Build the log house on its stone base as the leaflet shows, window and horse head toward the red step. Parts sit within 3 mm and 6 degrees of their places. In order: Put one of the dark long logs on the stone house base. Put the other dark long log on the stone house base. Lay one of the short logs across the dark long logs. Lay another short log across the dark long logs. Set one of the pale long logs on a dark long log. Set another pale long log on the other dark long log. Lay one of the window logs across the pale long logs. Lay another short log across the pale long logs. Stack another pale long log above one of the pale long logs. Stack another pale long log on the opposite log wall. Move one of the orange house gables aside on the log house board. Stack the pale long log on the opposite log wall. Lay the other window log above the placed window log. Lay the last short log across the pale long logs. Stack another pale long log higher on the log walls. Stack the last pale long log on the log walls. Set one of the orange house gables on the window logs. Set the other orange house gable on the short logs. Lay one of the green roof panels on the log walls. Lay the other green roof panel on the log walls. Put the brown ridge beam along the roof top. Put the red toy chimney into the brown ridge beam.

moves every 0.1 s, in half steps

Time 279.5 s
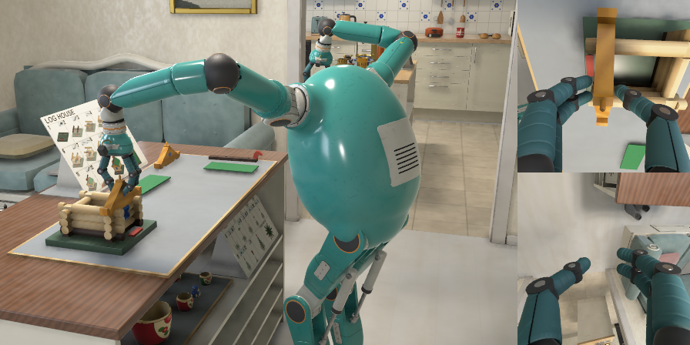C518 R556596845487595528403482516034t500474645i512525647m488525647e637554821 L407627623502600498405503530030t500524646i512477646m488477647e476551607

hold
L500498500
L500492500
L500484500
L502470501
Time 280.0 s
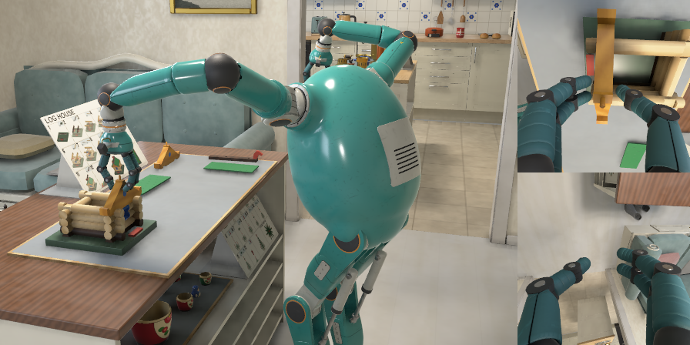C518 R556596845487595528403482516034t500474645i512525647m488525647e637554821 L407626623502600498405503530031t500524646i512477646m488476647e476550607

L502458501
L500448500
L500442500
L501448498
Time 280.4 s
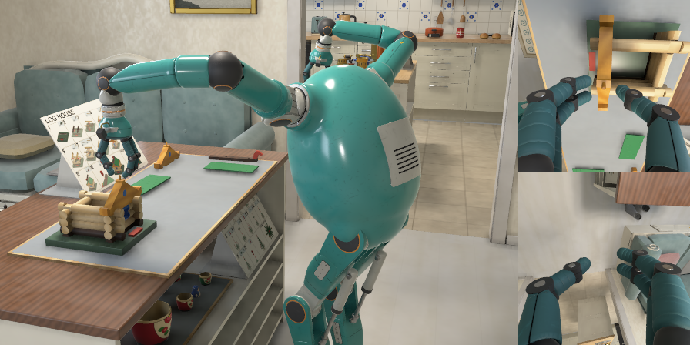C518 R556596845487595528403482516034t500474645i512525647m488525647e637554821 L407615623502600498405502530031t500524646i512477646m488476647e478549607

L501462498e502502496
L500480500
hold
hold
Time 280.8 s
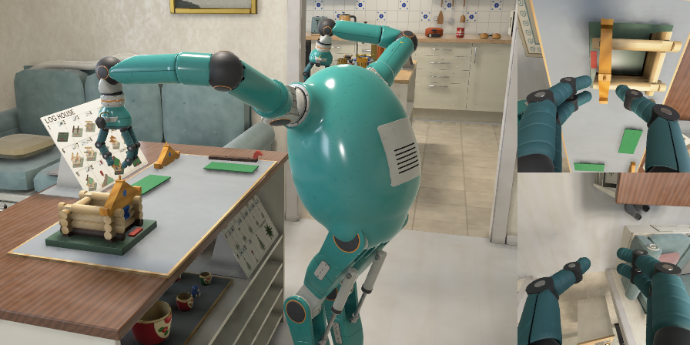C518 R556596845487595528403482516034t500474645i512525647m488525647e637554821 L407610623502600498405503530031t500524646i512477646m488476647e478549606

hold
hold
B500500495
B501499485
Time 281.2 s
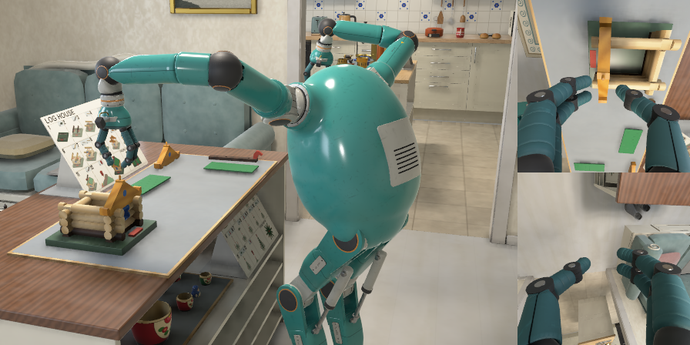C518 R558596845488595528403482517034t500474645i512525647m488525647e637554821 L406610624502600498405503531031t500524646i512477646m488476647e478549607

B502499473
B502498463
B503497454
B503497445
